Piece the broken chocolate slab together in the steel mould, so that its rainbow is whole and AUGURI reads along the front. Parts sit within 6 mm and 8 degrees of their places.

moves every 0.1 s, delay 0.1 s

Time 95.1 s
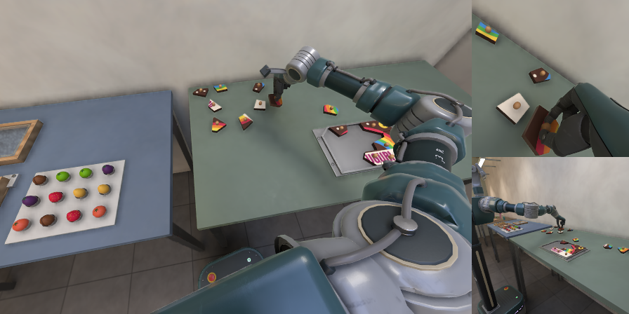C558 R543622398499600500495500600003t515533624i516558625m507544565r490542557l479541552e598566308 E478558

R558499475500532500500
R558499475500532500500
R558499475500532500500
R559499474500532500500
R559499474500532500500
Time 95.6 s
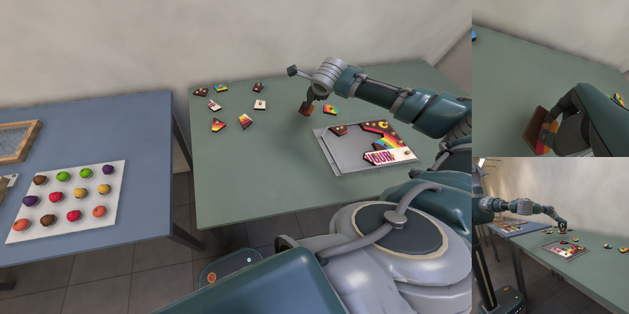C558 R573622386499600501549499587003t515533624i516558625m507544565r490542557l479541552e609558296 E478558

R558499474500532500500
R558499474500532500500
R557499475500531500500
R553502477500529500500
R545507480499525500500
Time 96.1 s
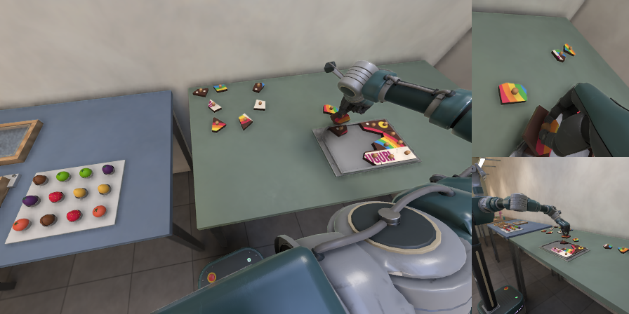C558 R603622374499600502588499547003t515533624i516558625m507544565r490542557l479541552e614551287 E478558

R532512485499518500500
R518516491500510500500
R506513496
R501506498
R499501499500500499500
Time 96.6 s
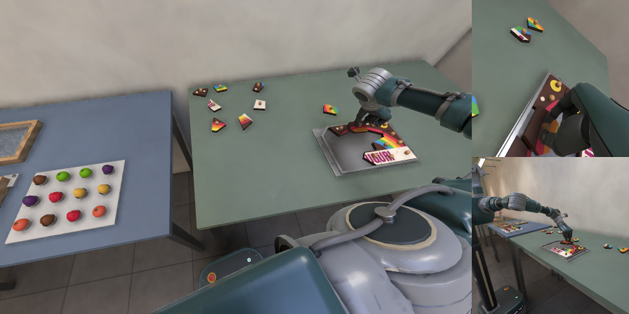C558 R618628368499600502598500522003t515533624i516558625m507544565r490542557l479541552e615550286 E478558

hold
hold
hold
R499499499499499499500
R499501500498498498500
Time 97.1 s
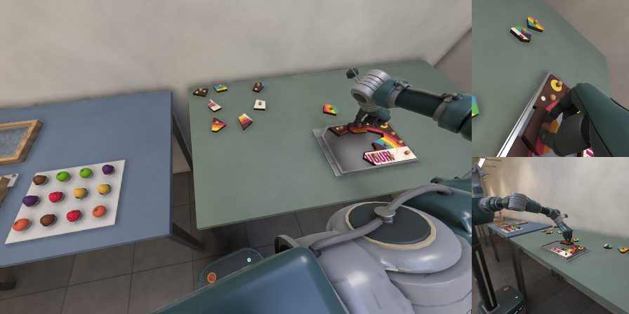C558 R618629368500600502598499522003t515533624i516558625m507544565r490542557l479541552e615550286 E478558

R499503500
R500504499
R500504498
R500504499
R499504500
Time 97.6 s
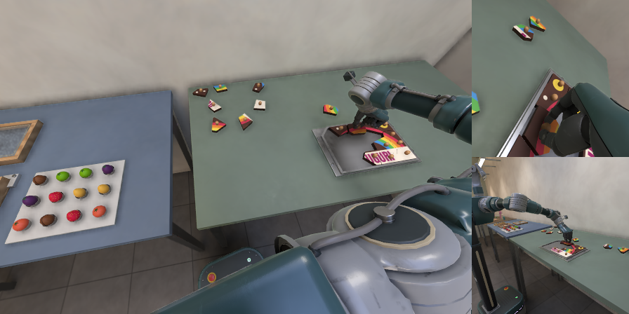C558 R618631368502600500597498523003t515533624i516558625m507544565r490542557l479541552e614551287 E478558

R499504501
R498502501500501500500
R498501501
hold
hold
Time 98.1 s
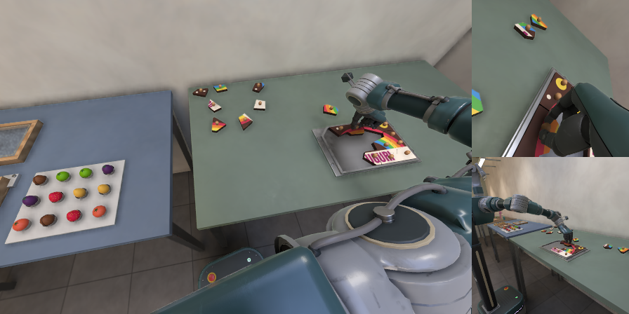C558 R618633369502600500597498522003t515533624i516558625m507544565r490542557l479541552e614553288 E478558

hold
R499498499t501504499i501496499
Rt499500500i500499500
R499497499t500499500i500501500
R499497499t500498500i500502500
R500493498t500498500
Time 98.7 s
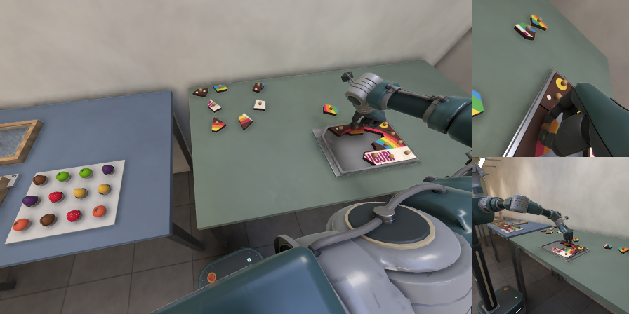C558 R618633370502600500597498522005t515532624i516559626m507544565r490542557l479541552e614553289 E478558

R499490498t500497500i499503500
R496485499500498500500t500495500i499507500m500499503r500500502l500499502
R488483501500495500500t500496500m500498504r500500504l500499504
R473484505500487500500m500497505r500499503l500499503
R457489509500480500500m499500506r500497504l501498503
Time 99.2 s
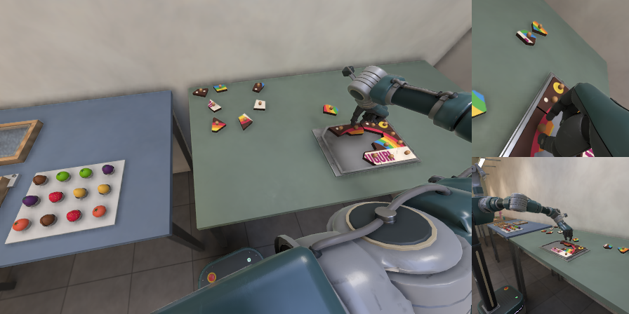C558 R616627370502600500597498525012t515527624i515565626m507543567r490541559l478540554e614551287 E478558

R446494512500475500500r500498504l501498503
R441498514500472500500l501499504
R440499514500471501500m500501502
R440499514500471501500r500501501
R440499513501471500500r500501501
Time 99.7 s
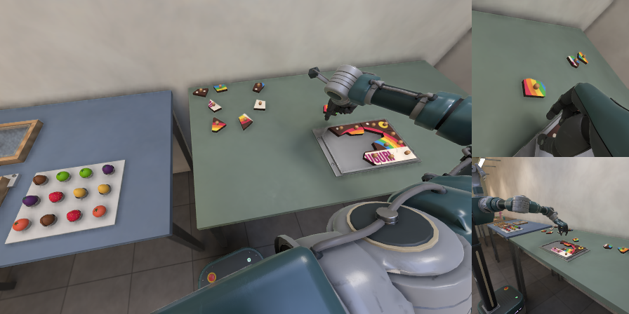C558 R587624377501600500574499567014t515526624i515567626m506543573r490539565l479539559e613554290 E478558

R440500513500471500500r500501501e490511516
R440500513500472501500e488510518
R440498514500472501500
R440499513500471500500
R441499513500471500500
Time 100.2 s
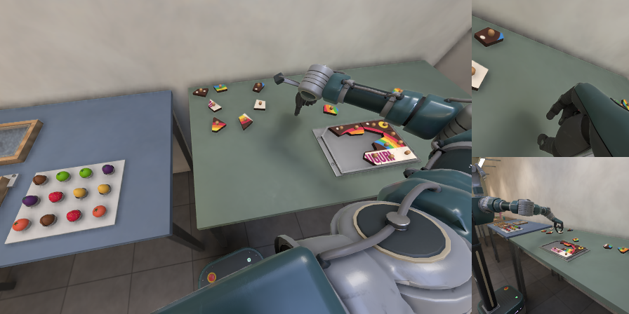C558 R557624384501600501532499595014t515526624i515567626m506543574r490540566l479539560e607560299 E478558

R440500514500472501500
R440499514500472501500
R440499514500471501500
R440499513501471500500
R440499513501471500500
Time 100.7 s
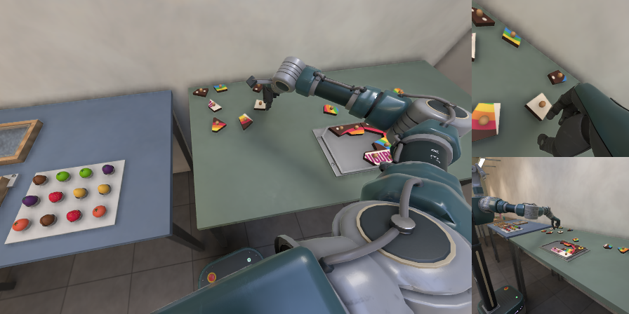C558 R527624391500600500482500598014t515526624i515567626m506543574r490540566l479539560e596568310 E478558

R440499513500471500500e464507526
R441499514500471500500e460505526
R441499514500472500500e456505525
R441500513500472500500e451506523
R443501512500472500500
